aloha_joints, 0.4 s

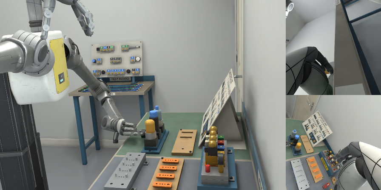R joints 156 134 -97 120 -65 107 -173, 264 -422 522, 0 0 -100, 94 34 0, 104, tips 9 -10 133, 25 112 135, 7 113 135, -11 113 131. L joints 19 43 -72 103 -118 -31 83, 447 -1 41, 94 -32 -13, 26 90 -34, 20, tips 14 -25 134, 17 -74 135, 7 -48 68, -12 -47 60. Torso joints 810. Base. Camera 464 -1282 535, 0 97 -24, 100 -2 -8
[0.333, 0.743, -1.250, 1.793, -2.063, -0.533, 1.450, 0.20, 0.014, -0.025, 0.134, 0.017, -0.074, 0.135, 0.007, -0.048, 0.068, -0.012, -0.047, 0.060, 2.716, 2.333, -1.697, 2.097, -1.135, 1.861, -3.011, 1.00, 0.009, -0.010, 0.133, 0.025, 0.112, 0.135, 0.007, 0.113, 0.135, -0.011, 0.113, 0.131, 0.810, 0.000, 0.000, 0.000]

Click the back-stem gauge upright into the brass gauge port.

[0.341, 0.739, -1.250, 1.784, -2.062, -0.532, 1.455, 0.03, 0.021, -0.078, 0.108, 0.026, -0.024, 0.107, 0.007, -0.048, 0.069, -0.012, -0.047, 0.061, 2.716, 2.334, -1.698, 2.096, -1.135, 1.862, -3.013, 1.00, 0.009, -0.010, 0.133, 0.025, 0.112, 0.135, 0.007, 0.113, 0.135, -0.011, 0.113, 0.131, 0.810, 0.000, 0.000, 0.000]
